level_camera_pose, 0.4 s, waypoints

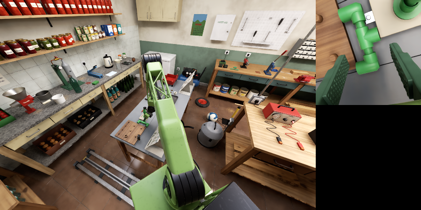R -142 955 811, -36 93 10, 49 10 87, 63. Base. Camera 1041, 0 67 74, 100 0 0
R465739453464593510549510587063 B500500500

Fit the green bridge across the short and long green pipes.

R464747451462593505543513589063
